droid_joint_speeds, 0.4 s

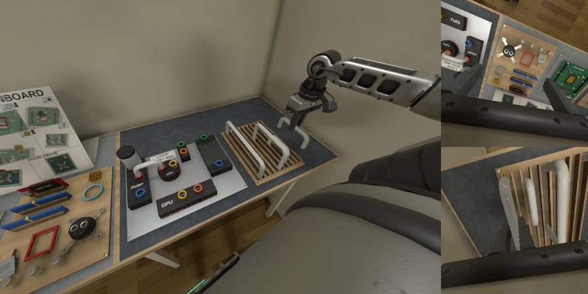R joints 112 99 -112 106 -94 90 -165, 315 -503 127, 1 0 -100, 14 99 0, 15. L joints 119 56 -97 109 -68 101 -125, 389 238 294, 0 0 -100, 0 100 0, 110. Torso joints 426. Base. Head -33 47. Camera 107 -43 471, 57 -37 -73, -54 -84 0

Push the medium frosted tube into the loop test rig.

[0.01, -0.23, 0.27, 0.34, 0.21, 0.25, 0.56, 1.00, 0.00, 0.00, 0.00, 0.00, 0.00, 0.00, 0.00, 0.00, 0.000, 0.000, 0.000, 0.000, 0.00, 0.00]
